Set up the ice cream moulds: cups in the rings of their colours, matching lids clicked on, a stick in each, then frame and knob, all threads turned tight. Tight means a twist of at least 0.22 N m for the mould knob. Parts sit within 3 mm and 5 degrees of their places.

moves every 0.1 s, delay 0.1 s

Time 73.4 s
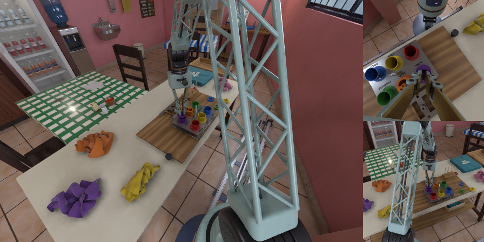C544 R501647415505598482404500473013e518476354 E478544

R502501494503500501500
R502500494507500502500
R501501495510500503500
R501502496511500503500
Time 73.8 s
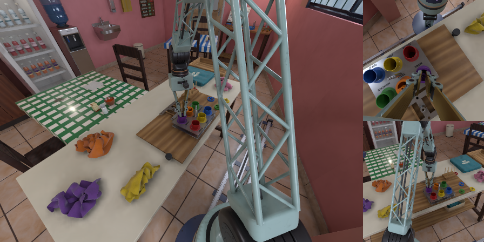C544 R502648412503599488404500473013e520472348 E478544

R500503498510500503500
R500503499506500502500
R500505500
R500509501
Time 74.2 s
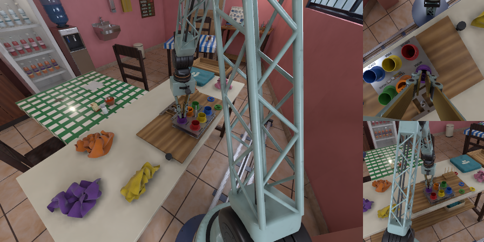C544 R502649412500600501404500473013e521469344 E478544

R500514501
R500514500
hold
hold
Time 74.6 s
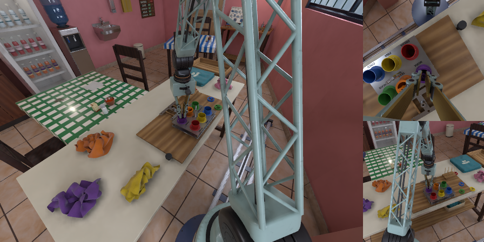C544 R502650412500600500404500473013e521470345 E478544

R500507500
R500501500500500500513
R500500500
hold
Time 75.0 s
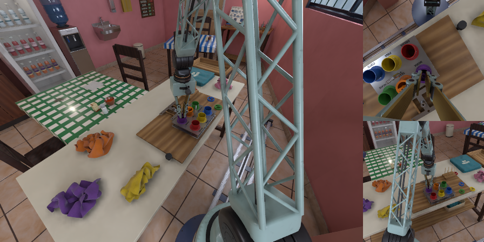C544 R502649412500600501404500473013e521469344 E478544

hold
R500500500
R500494500
R501486502500500500504
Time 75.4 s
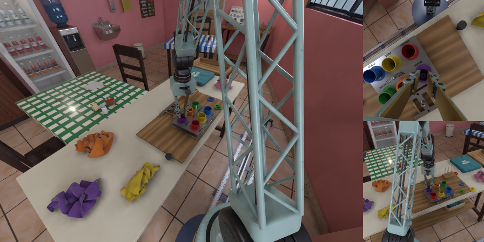C545 R502649412500600500404500473026e521469343 E478544

R506478513
R512476525
R518486537
R522499545
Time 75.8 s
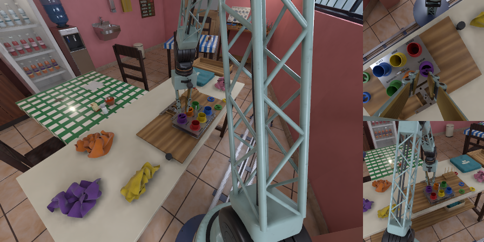C544 R506640419499600501404500473030e525468344 E478545

R525508548
R527509546
R529509545501500499500
R530510544
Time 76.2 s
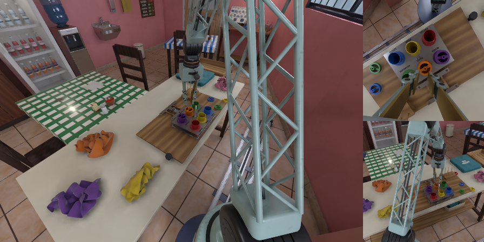C544 R517642439499600499404499473030e531477358 E478544

R532509542
R534509541
R536509540
R537509539
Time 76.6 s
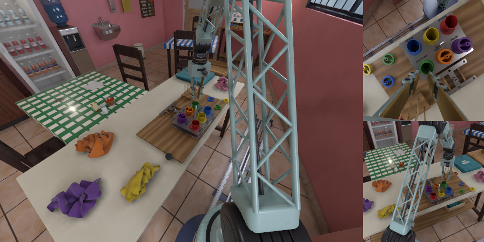C545 R531646458499600498404499473030e539487370 E478544

R539509537
R540510536
R541511533
R540512531
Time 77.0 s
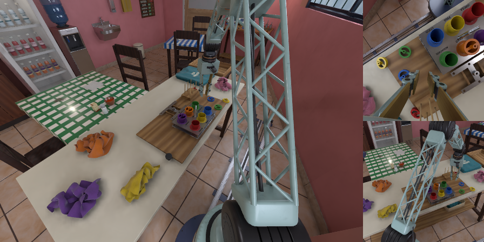C544 R546649472499600498404499473030e546495378 E478544

R535516526
R526520520
R514519511
R506514504
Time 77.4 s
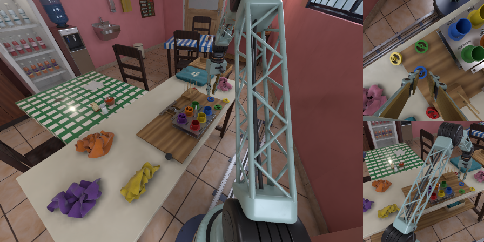C545 R561657484499600498404498473030e555507387 E478544

R502506501
hold
hold
hold
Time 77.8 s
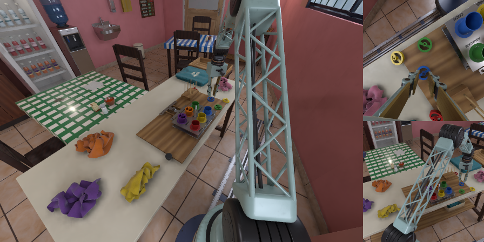C544 R562659484500600500404500473030e555508388 E478544

hold
R499509500
R499517500
R500520501
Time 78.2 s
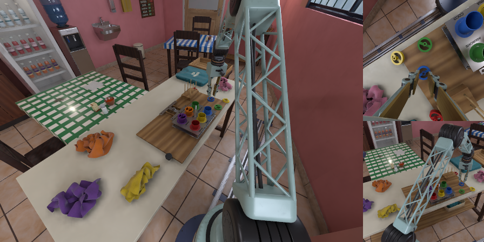C544 R562660484500600500404500473030e555508388 E478544

R500515500
R500508500
hold
R500503500500500500470
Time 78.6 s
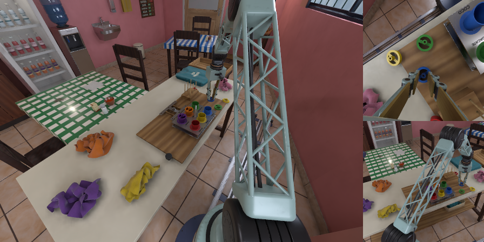C544 R562667484500600500404500473030e555511390 E478544

hold
hold
hold
hold
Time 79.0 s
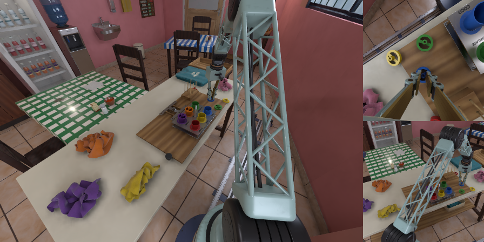C544 R562667484500600500404500473014e555511390 E478544

hold
R500498499
R499492497
R496484489
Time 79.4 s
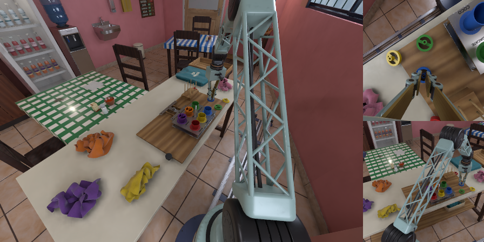C545 R562665484500600500404500473014e555510389 E478544

R491478475499500500500
R487475463496500499500
R485475457493500498500
R485477456491500498500
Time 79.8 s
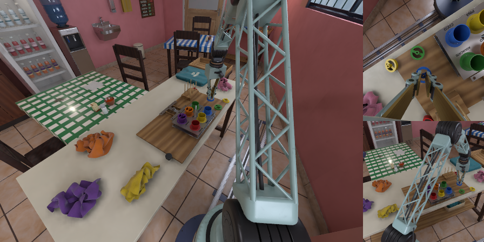C544 R557655469502600498404501474014e551497379 E478544

R485478455491500499500
R484479454491500499500
R484479454490500498500
R485482458490500498500
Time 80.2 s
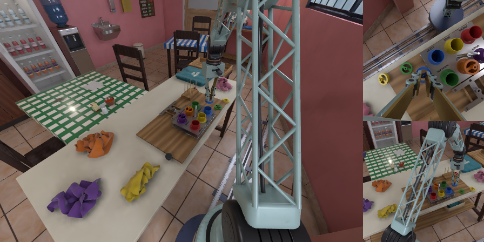C544 R551647452504599490404501473014e547488371 E478544

R487487462
R490494471495500500500
R494500484
R498504494
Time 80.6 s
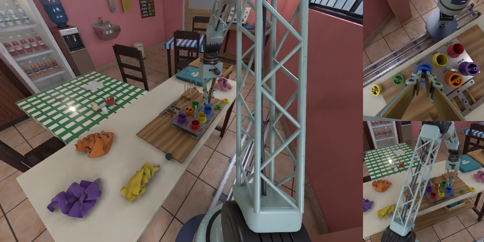C544 R546643437506599484404501473014e543481363 E478544

R500503498
hold
hold
hold
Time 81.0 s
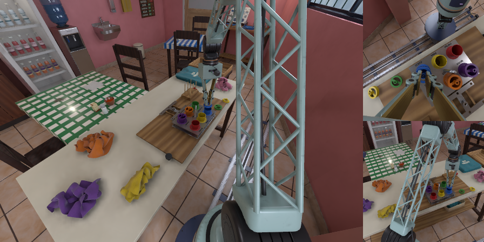C544 R546643436505598482404500473014e543481364 E478544

hold
R500505499
R501509498
R501509499
R501506498
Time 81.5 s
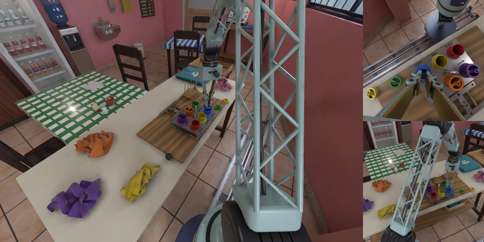C544 R546646436505598482404500473014e543483365 E478544

R501503496501500500500
R502501493503500501500
R502500494507500502500
R501501495510500503500
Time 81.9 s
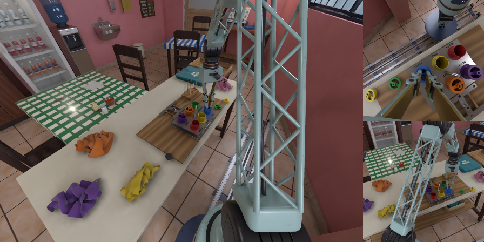C544 R546648433504599487404500473014e544480362 E478544

R501502497511500503500
R501502498510500503500
R500504500506500502500
R500505500
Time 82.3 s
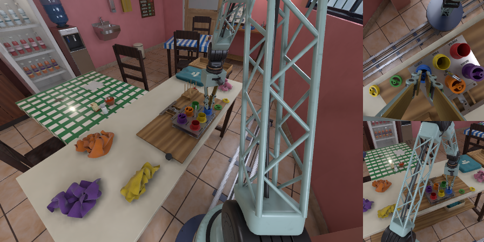C544 R547649433500600501404500473014e546475356 E478544

R500510501
R500514500
R500514500
hold
hold
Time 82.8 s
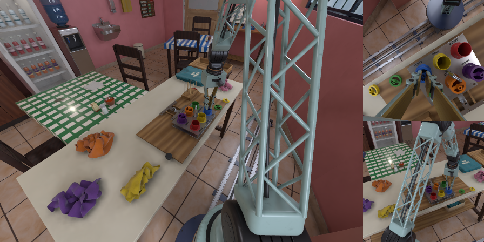C544 R547649433500600501404500473013e546475356 E478544

R500507500
R500501500500500500512
R500500500
hold
hold
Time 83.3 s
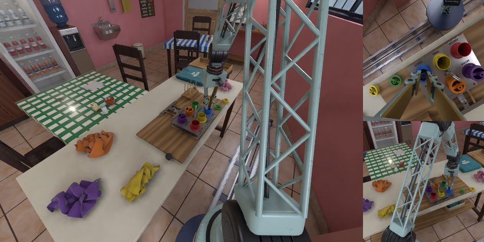C544 R547649433500600501404500473026e546475356 E478544

R500500500
R500494500
R502487502499500500504
R512482511
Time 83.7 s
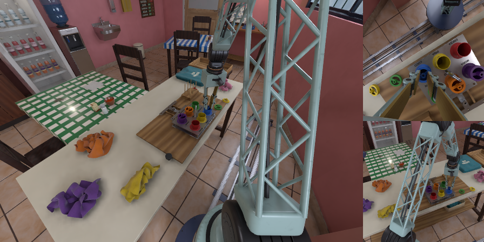C545 R547648433500600501404500473026e546474355 E478544

R523484522500500500500
R531497530
R533512534
R535523535
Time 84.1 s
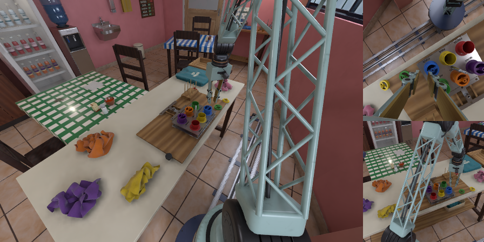C544 R557643443499600500404499473030e553479360 E478544

R534524532
R528526527
R521527520
R511521511
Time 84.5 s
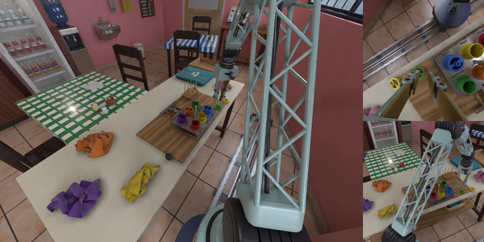C545 R570654456499600498404498473030e561491372 E478544

R504514504
R501507501
R500503500
hold
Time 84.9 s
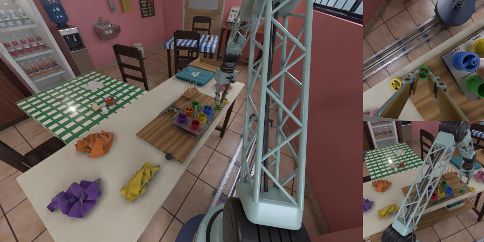C545 R572660458499600500404499473030e561493374 E478544

hold
hold
R500509500
R500517500
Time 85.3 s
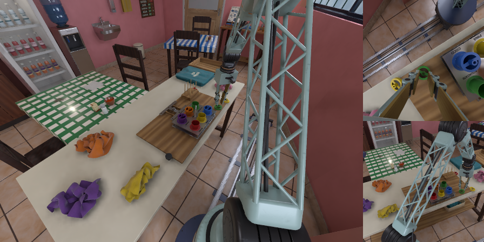C544 R572660458500600500404500473030e561493375 E478544

R500519500
R499514500
R499508500
R500503500
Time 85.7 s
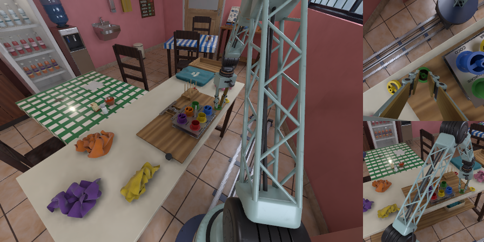C544 R572667458500600500404500473030e561496378 E478544

R500503500500500500470
hold
hold
hold
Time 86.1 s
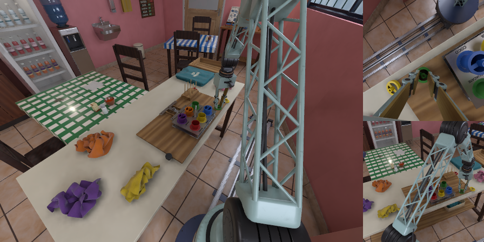C544 R572667458500600500404500473025e561496378 E478544

hold
hold
R500498500
R500491500
R495478498
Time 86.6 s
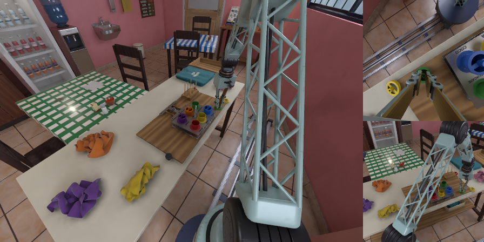C545 R572666458500600500404500473013e561495377 E478544

R488466496
R477463493501499500500
R465468489503496501500
R457475486505494502500
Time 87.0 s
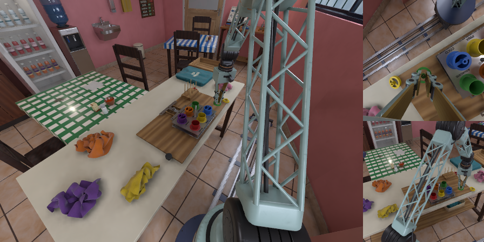C544 R565652456500600503404501472013e555485367 E478544

R453481485506494503500
R452485485506493504500
R452488485506493505500
R454490485505493505500
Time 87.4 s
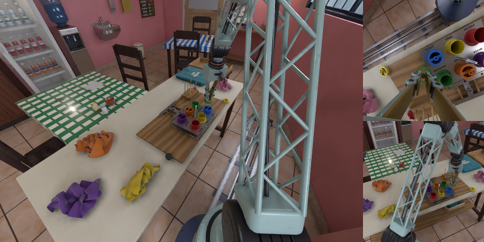C545 R547645450498599512407502464013e547476357 E478544

R460494487503495504500
R471499490501498503500
R483504494500499502500
R493506498
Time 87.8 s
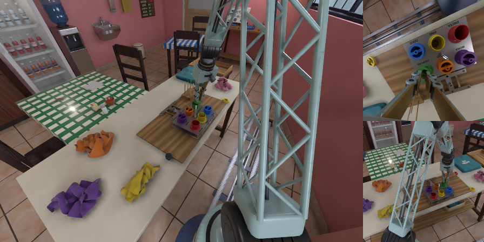C544 R528642444493598518409501458013e539471350 E478544

hold
hold
hold
hold
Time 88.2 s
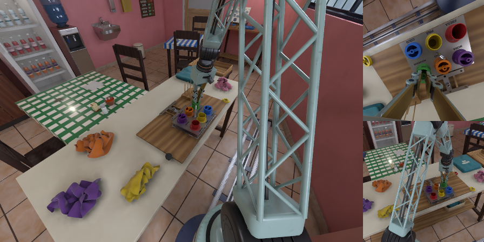C544 R527643443492598517410500457013e539472351 E478544

hold
R500505501
R499509502
R499509503
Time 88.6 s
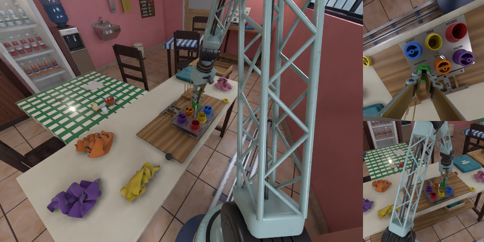C545 R527646444492598517410500457013e539473353 E478544

R499506502
R498503504500500499500
R497501506498500499500
R497501505494500497500
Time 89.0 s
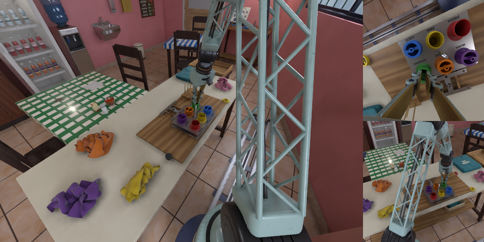C544 R527647445493598517410500457013e538474354 E478544

R498503504490500495500
R499504503489500495500
R500503502491500495500
R500505501495500497500
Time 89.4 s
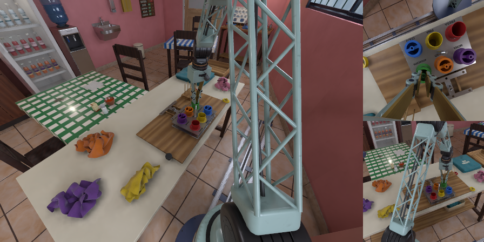C545 R526648447499600501410500457013e535481362 E478544

R500506500
R500510499
R500514499
R500514499
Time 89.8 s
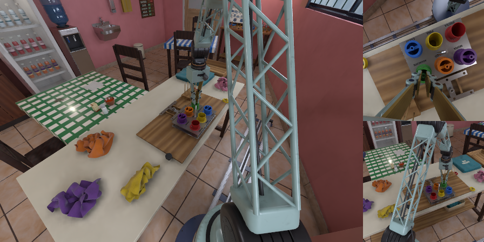C544 R526649447500600500410501457013e534482364 E478544

hold
hold
R500507499
R500501499500500500512
R500500499
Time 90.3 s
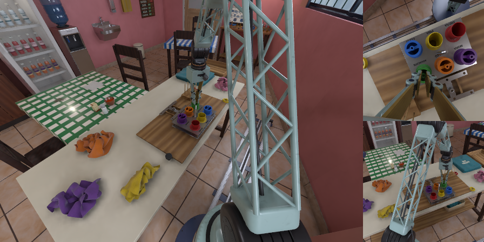C545 R526649447500600500410501457013e534482363 E478544

hold
hold
hold
hold
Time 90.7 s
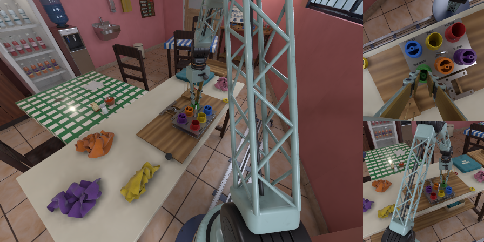C544 R526649447500600500410501457025e534481363 E478544

R500500500
R500494500
R502488501500500500505
R512484506499498501500
R524485513498496503500
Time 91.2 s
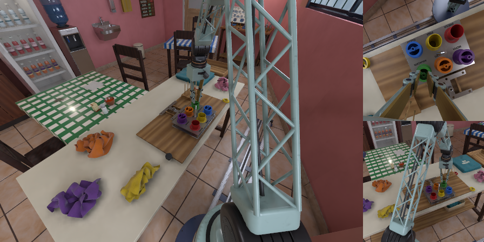C544 R528645448500600500410500456030e536480362 E478544

R536494519497495504500
R543504522497494504500
R545510524497494504500
R546509524498494504500
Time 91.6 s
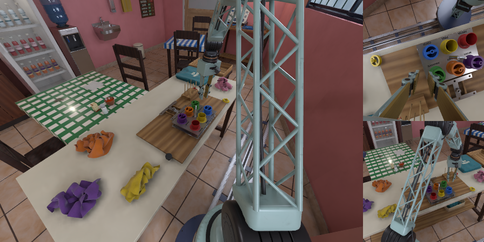C545 R543644456495600496414493449030e544484366 E478544

R545509523499494504500
R545509523499494504500
R545508524498494503500
R544509524498494503500
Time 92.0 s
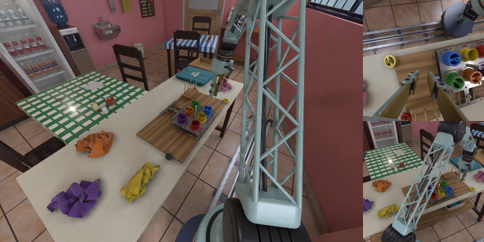C544 R565648468488599490421484441030e562498379 E478544

R544510524499494503500
R545509523499494503500
R545509523499494503500
R542511522499494503500
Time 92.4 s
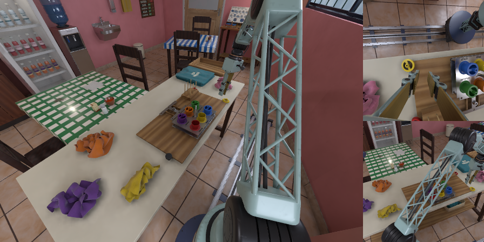C545 R585651478483597485428477434030e576514389 E478544

R532516517499495502500
R521521512500497501500
R510519506
R504514502
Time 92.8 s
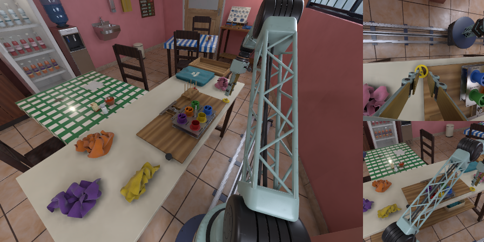C545 R596659483480596482433474431030e583527395 E478544

hold
R499502500
hold
R500500500500500500500
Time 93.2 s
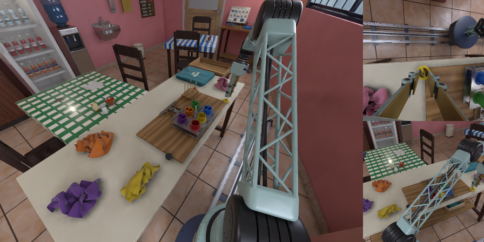C544 R596660483481597483433475431030e583528395 E478544

hold
hold
R499503500498500500500
R499506501496500499500
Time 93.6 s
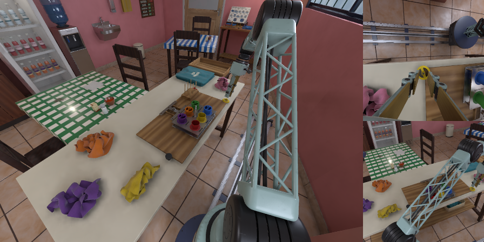C544 R596660484481597483433474431030e583528395 E478544

R498513501495500499500
R497517499495500500500
R498516498
R498511497
